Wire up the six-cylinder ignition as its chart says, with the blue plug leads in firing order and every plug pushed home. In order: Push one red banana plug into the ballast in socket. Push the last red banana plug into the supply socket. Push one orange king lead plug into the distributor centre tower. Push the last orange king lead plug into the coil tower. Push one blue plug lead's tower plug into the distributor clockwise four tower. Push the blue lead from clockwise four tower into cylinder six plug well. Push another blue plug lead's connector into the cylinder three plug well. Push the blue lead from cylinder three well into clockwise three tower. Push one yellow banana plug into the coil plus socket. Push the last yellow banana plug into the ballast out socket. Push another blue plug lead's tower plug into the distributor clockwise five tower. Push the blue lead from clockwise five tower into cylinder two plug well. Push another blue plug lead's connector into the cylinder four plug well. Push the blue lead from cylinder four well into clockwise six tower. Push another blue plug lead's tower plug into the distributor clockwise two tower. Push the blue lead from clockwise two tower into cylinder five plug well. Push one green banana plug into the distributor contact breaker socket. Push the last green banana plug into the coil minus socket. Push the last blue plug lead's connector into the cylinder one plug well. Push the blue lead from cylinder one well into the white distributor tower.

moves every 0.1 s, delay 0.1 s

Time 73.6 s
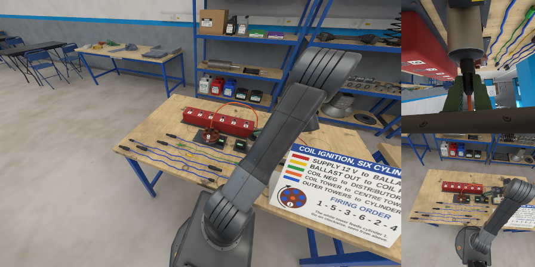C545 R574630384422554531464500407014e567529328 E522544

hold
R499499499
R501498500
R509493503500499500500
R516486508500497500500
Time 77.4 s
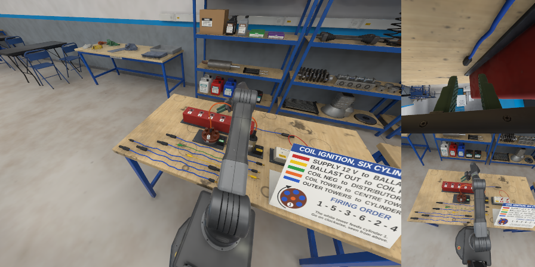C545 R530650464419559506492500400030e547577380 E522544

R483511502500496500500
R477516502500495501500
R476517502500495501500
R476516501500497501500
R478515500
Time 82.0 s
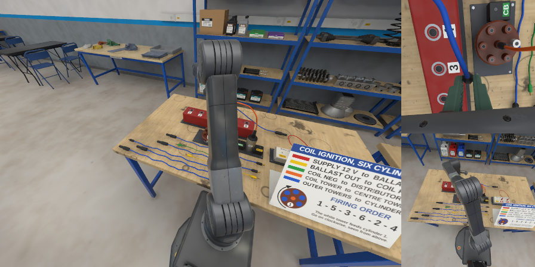C545 R515621425511599492465496407014e510528344 E522544

R499520482494500482500
R501522483494500482500
R503522484495499483500
R505521485495499484500
R507518487495500485500
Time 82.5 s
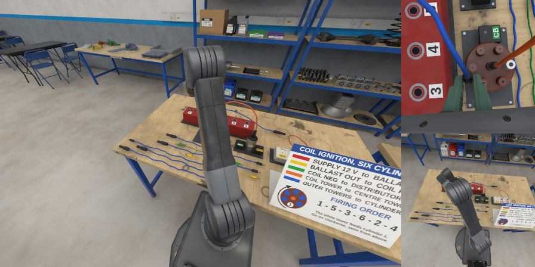C545 R516633416542589482465498406014e501534348 E522544

R509516489496500488500
R508511492497500493500
R504504496499500497500
hold
hold
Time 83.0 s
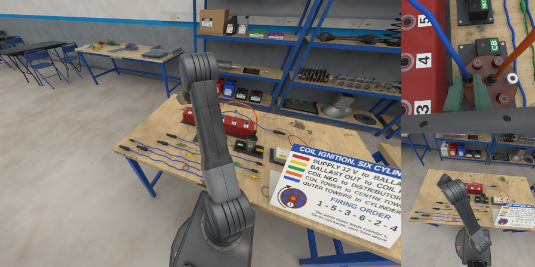C545 R519638414553582479464499407014e498537351 E522544

hold
hold
R501503499
R502507499500500499500
R501509498
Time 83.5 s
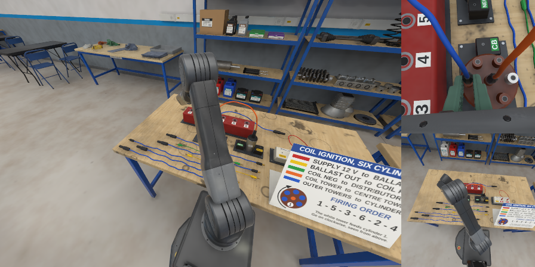C545 R519640414553582479464499407014e498538352 E522544

R500508498
R501504499501500500500
R501502499
hold
hold
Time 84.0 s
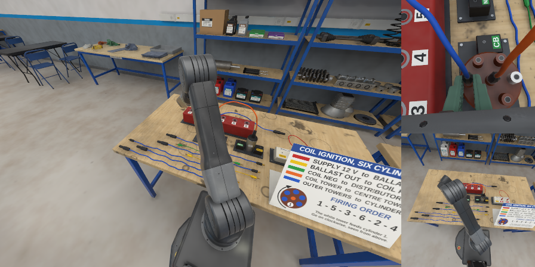C545 R519642414553582479464499407014e498539353 E522544

hold
R501505498
R501509498
R501512498
R501513498
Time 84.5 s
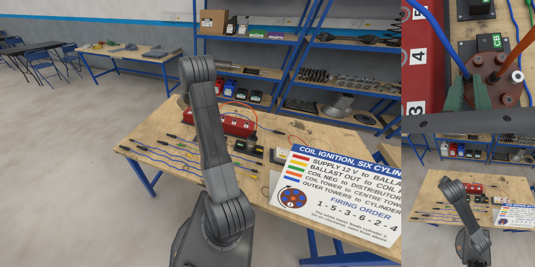C545 R519644414554582479464500407014e497540355 E522544

R501511498
hold
hold
R501504498500500501500
R501500498500500500515
R501499498500500500508
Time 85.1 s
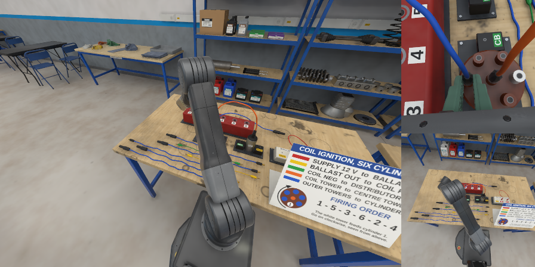C545 R519645414555581479465500406014e496540355 E522544

hold
hold
hold
hold
R499497500
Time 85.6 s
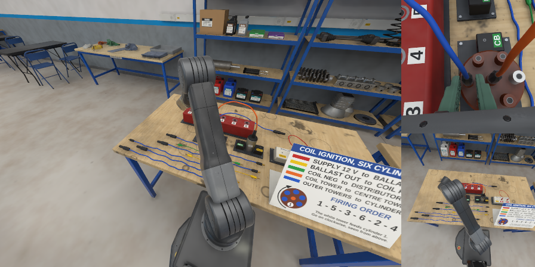C545 R519645413555581479465500406022e497540354 E522544

R494486504501500501500
R489474509
R494465516503500502500
R505462522504499502500
R521464524505499501500
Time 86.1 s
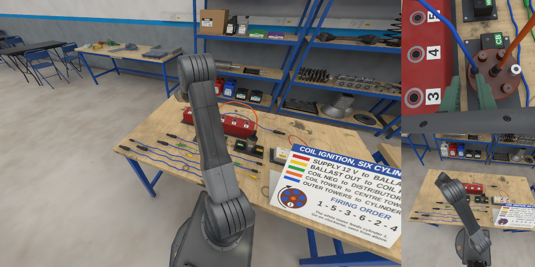C545 R517631421553583483465502406022e498537352 E522544

R534471523506499500500
R543479519507499501500
R547485514506499501500
R550490509505499500500
R551494506505498500514
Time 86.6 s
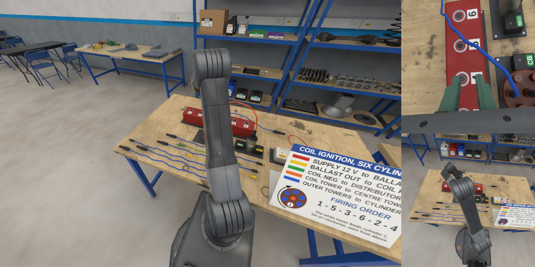C545 R539620431552585492466512407022e510534351 E522544

R551497503504498501500
R551500501503499501500
R551503499502499501500
R551505497501498501500
R551507495501498502500
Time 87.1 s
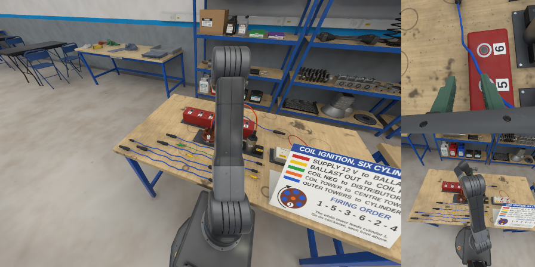C545 R567621432550587497469515406036e523533351 E522544

R550509494500499502500
R550510492499499502500
R549512492499499502500
R548514491498499503500
R547515490497499503500
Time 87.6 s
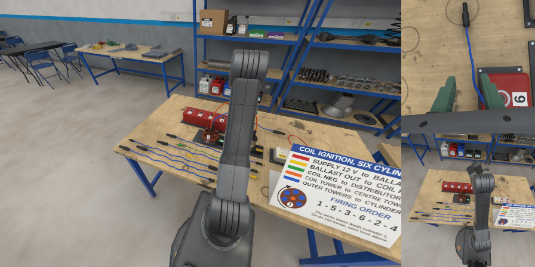C545 R594628429545589496470511405036e537537354 E522544

R547516490497499503500
R546517490497499503500
R544518489497499503500
R540519489496499503500
R533517491497499504500
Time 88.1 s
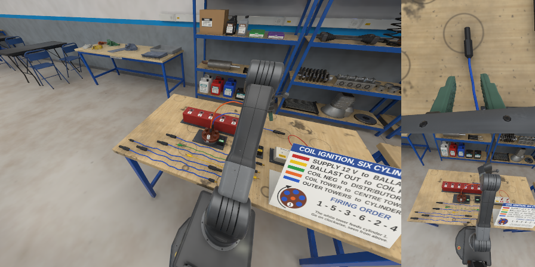C545 R619638424539591491471503404036e552546358 E522544

R524514494498499504500
R513507496
R504502498500500501500
hold
hold
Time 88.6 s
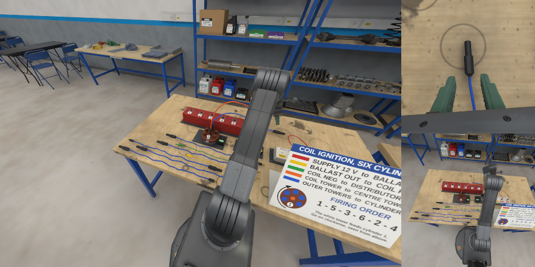C545 R626642422535593489472500404036e557550360 E522544

hold
hold
R498499500
hold
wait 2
R502509498499500496500
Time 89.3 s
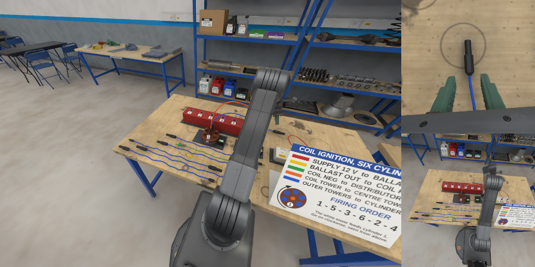C545 R626642423535593489472500404036e557550360 E522544

R505520497498501493500
R508527496498501492500
R511528495498501493500
R511527494498501494500
R511523495499500496500
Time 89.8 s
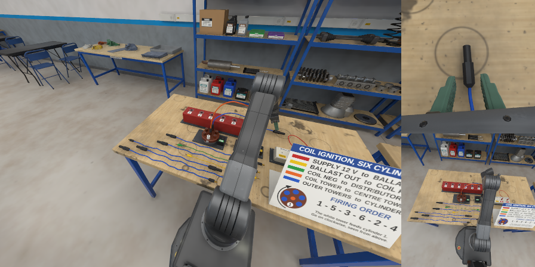C545 R630656421547587485470500405036e559557365 E522544

R508517496500500498500
R506512497
R503505498
hold
R499499499
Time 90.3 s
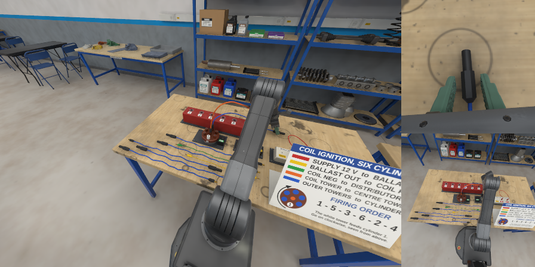C545 R633662420548586485470500405036e561561366 E522544

hold
hold
R499499499500500500465
hold
hold
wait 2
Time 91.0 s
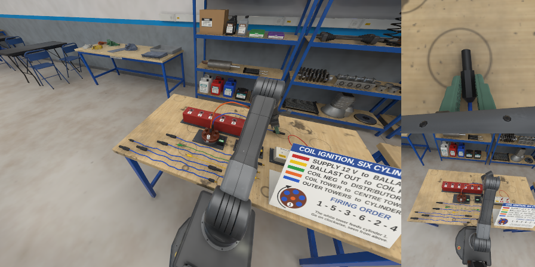C545 R633662420548586485470500405019e561561366 E522544

hold
hold
R498495500
R495490501
R492483502
R491480502
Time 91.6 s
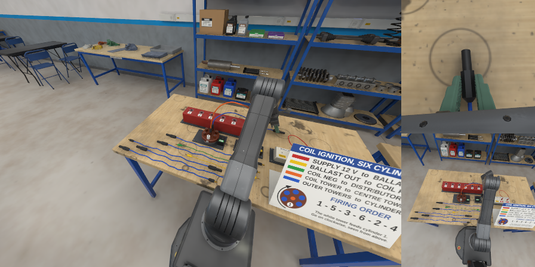C545 R631658420548586485470500405019e559558365 E522544

R494486501
R497495500
hold
hold
R498497498502500506500
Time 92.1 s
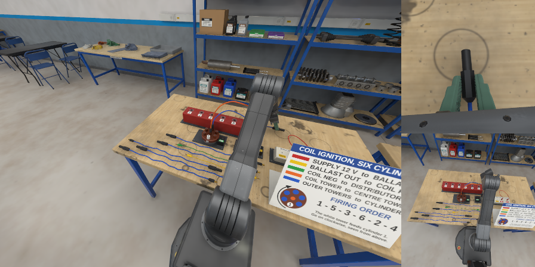C545 R630655421548586485470500405019e558556364 E522544

R496494497505501513500
R491489496507501516500
R485485495507501517500
R480481494507501518500
R477480494508500518500
